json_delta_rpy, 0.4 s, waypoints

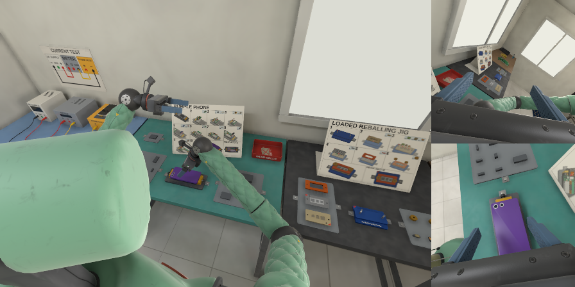R 674 231 105, -2 55 -83, 100 3 0, 89. L 688 189 465, 21 -97 -12, -91 -24 33, 110. Base. Camera 50 -183 916, 70 26 -67, 32 -95 -4

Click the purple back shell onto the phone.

{"right": {"position": {"x": -35.8, "y": -10.3, "z": 60.2}, "rotation": {"roll": 0.0, "pitch": 0.1, "yaw": 0.1}}, "left": {"position": {"x": -0.3, "y": 0.0, "z": 0.1}}, "base": {"forward": 0.0, "left": -0.2, "turn_left": 0.0}}
